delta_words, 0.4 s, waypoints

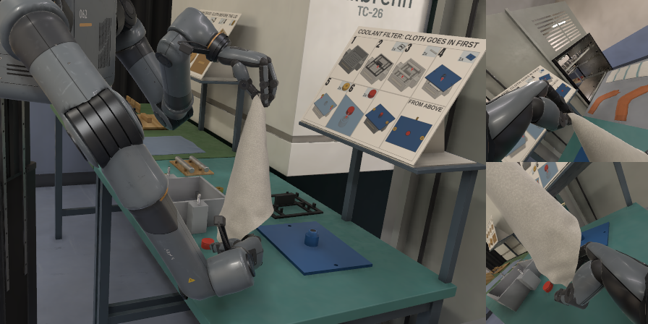R 15 492 1041, -50 34 80, 85 1 52, 46, tips 17 16 124, 26 78 125, 6 78 125, -15 78 122. L 60 172 1086, 42 90 -10, -88 43 20, 0, tips 14 -43 123, 24 -50 125, 6 -50 126, -13 -48 121. Base. Camera 1366, 3 28 96, 99 -10 0

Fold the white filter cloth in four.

R right 11 down 1 near 12 tipaway 5 ccw 5 tipleft 3 open 3t500499500i500501499m500501500r500501500 L right 0 tipaway 0 open 1t509465482i498522489m500513493r500500500 B500500500
